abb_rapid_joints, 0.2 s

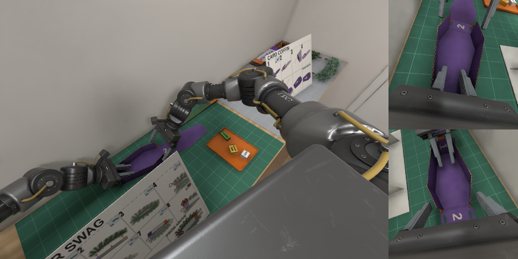R joints 69 31 -96 77 -45 18 -140, 546 -119 909, -7 64 -77, 99 11 0, 108. L joints 58 27 -89 82 -34 3 -131, 530 25 879, 9 -72 -69, -99 -11 0, 30. Torso joints 859. Base. Head -31 51. Camera 113 -40 1550, 54 -33 -78, -52 -85 0
T_ROB_R: MoveAbsJ [69.4,31.3,-95.9,77.4,-44.9,18.0,-140.5], vmax, fine, tool0;
T_ROB_R: g_MoveTo 107.6;
T_ROB_L: MoveAbsJ [58.1,26.5,-89.3,82.0,-33.5,2.6,-130.7], vmax, fine, tool0;
T_ROB_L: g_MoveTo 29.8;
Set_torso [859.2];
Set_base [0.0,0.0,0.0];
Set_head [-31.5,51.0];

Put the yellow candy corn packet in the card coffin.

T_ROB_R: MoveAbsJ [71.0,36.6,-94.6,82.0,-46.1,19.2,-139.4], vmax, fine, tool0;
T_ROB_L: MoveAbsJ [57.9,26.1,-89.8,81.1,-33.8,2.3,-130.9], vmax, fine, tool0;
